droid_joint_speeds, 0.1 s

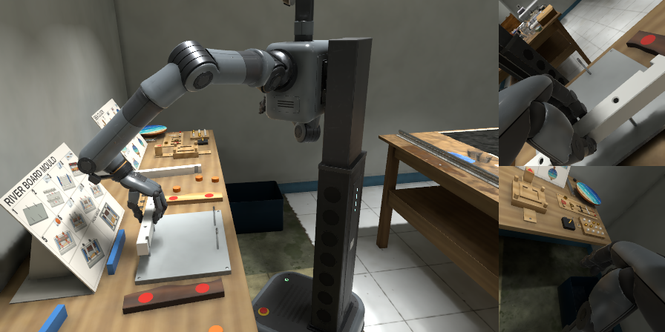R joints 1 -9 35 141 14 -106 -29, 373 -403 196, 0 0 -100, 100 0 0, 96, tips 17 -13 122, 29 106 123, 6 107 125, -18 107 121. L joints 31 102 -80 76 -56 85 4, 265 565 101, 0 1 -100, 83 56 0, 20, tips 17 -27 123, 25 -64 125, 6 -63 124, -14 -61 121. Torso joints 726. Base. Camera -429 1174 590, 48 -80 -36, -86 -50 -2

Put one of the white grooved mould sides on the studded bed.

[0.00, 0.00, -0.01, 0.00, -0.01, 0.00, 0.01, 0.00, 0.000, 0.000, 0.000, 0.000, 0.000, 0.000, 0.000, 0.000, 0.000, 0.000, 0.000, 0.000, -0.06, -0.22, -0.03, -0.19, -0.01, -0.09, -0.04, 0.95, 0.000, 0.000, 0.000, 0.000, 0.000, 0.000, 0.000, 0.000, 0.000, 0.000, 0.000, 0.000, -0.001, 0.000, 0.000, 0.00]
